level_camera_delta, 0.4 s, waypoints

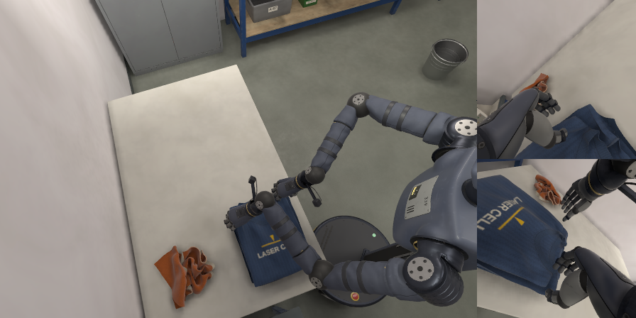R 160 1206 392, 4 100 8, -98 5 -20, 41, tips 15 19 125, 21 75 125, 4 74 125, -12 76 122, -28 77 109. L -46 1189 296, 0 100 0, 97 0 25, 38, tips 15 -21 124, 21 -73 126, 4 -74 125, -13 -75 122, -28 -77 109. Base. Camera 2113, -3 90 43, 100 4 0

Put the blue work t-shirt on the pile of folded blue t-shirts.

R505539497502484508501t500500500i500500500m500500500r500501500l500500500 L496554510500490500502t500502500i500498500m500500500r500500500l500500500
